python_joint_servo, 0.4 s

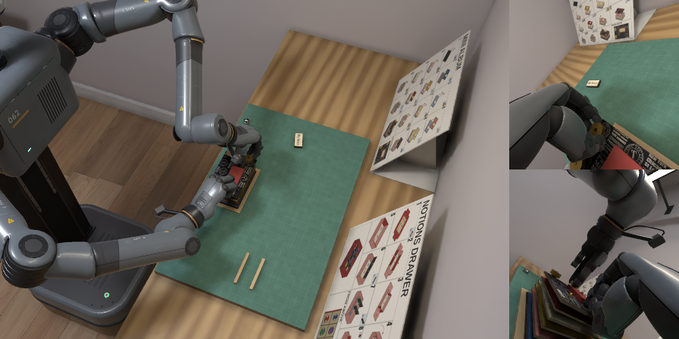R joints 71 41 -93 77 -129 -34 -149, 571 111 90, 27 76 -59, 20 55 81, 0, tips 23 44 80, 23 37 118, 6 44 75, -13 41 66. L joints 92 59 -105 110 67 -88 139, 586 213 96, 0 1 -100, -42 -91 -1, 16, tips 17 -31 123, 25 -65 125, 6 -63 124, -13 -41 58. Torso joints 636. Base. Camera 920 -567 1205, -22 55 -81, 93 38 0
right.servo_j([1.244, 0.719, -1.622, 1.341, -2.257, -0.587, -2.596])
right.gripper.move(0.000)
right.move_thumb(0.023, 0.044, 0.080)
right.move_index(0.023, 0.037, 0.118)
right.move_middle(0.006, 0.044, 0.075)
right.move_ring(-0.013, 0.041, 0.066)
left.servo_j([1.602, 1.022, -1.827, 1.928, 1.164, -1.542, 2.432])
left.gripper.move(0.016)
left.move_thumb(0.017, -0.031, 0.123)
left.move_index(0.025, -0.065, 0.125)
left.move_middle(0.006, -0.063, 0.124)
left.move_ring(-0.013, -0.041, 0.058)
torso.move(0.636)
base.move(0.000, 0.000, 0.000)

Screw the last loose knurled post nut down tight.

right.servo_j([1.239, 0.700, -1.616, 1.328, -2.255, -0.584, -2.601])
right.move_thumb(0.023, 0.045, 0.080)
right.move_index(0.024, 0.048, 0.124)
left.servo_j([1.597, 1.309, -1.953, 2.113, 0.764, -0.977, 1.769])
left.gripper.move(0.002)
left.move_thumb(0.018, -0.042, 0.120)
left.move_index(0.024, -0.055, 0.122)
left.move_middle(0.006, -0.060, 0.122)
left.move_ring(-0.013, -0.042, 0.057)
